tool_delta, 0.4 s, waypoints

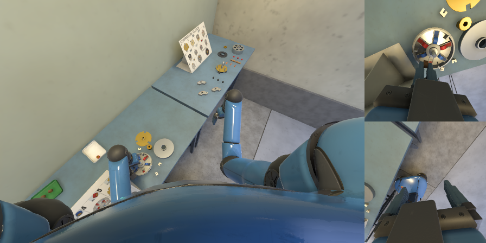R 246 715 425, 0 100 0, 99 0 17, 94. L -267 774 166, 1 100 -1, 92 0 38, 11. Base. Camera 895, 0 86 51, 100 0 0

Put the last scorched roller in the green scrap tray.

R501500500 L552385433511509527489 B500500500
